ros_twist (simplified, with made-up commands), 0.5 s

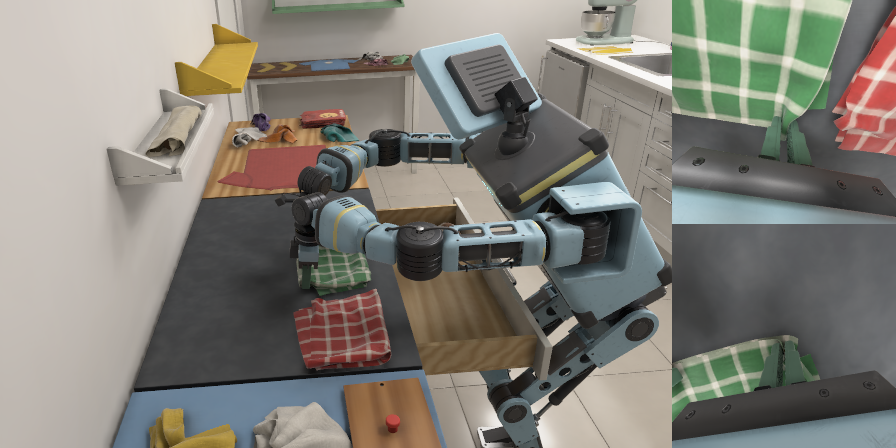R 664 -142 823, 21 -2 -98, 0 -100 2, 6. L 661 29 822, 13 0 -99, 0 100 0, 10. Base. Camera 629 1204 1600, -4 -88 -46, -100 7 -4

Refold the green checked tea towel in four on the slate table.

right_twist: {linear: {x: -0.044, y: 0.005, z: 0.111}, angular: {x: 0.00, y: -0.06, z: 0.00}}
right_gripper: {position: 0.001}
left_twist: {linear: {x: -0.046, y: 0.001, z: 0.112}, angular: {x: 0.00, y: -0.11, z: 0.02}}
left_gripper: {position: 0.005}
cmd_vel: {linear: {x: 0.000, y: 0.000}, angular: {z: 0.000}}
